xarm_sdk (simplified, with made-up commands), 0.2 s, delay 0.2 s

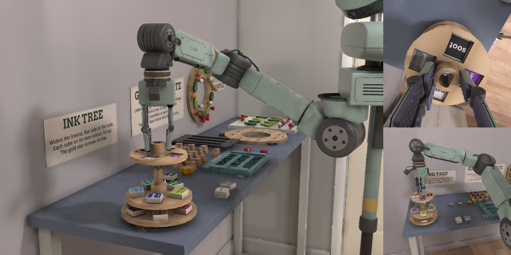R 685 214 193, 0 -1 -100, -99 -12 0, 36. Camera 445 1316 450, 14 -97 -19, -99 -14 0
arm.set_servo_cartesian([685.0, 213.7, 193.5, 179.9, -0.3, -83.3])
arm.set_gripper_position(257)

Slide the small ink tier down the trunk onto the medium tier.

arm.set_servo_cartesian([684.2, 217.4, 181.4, 179.9, 0.0, -83.6])
arm.set_gripper_position(125)
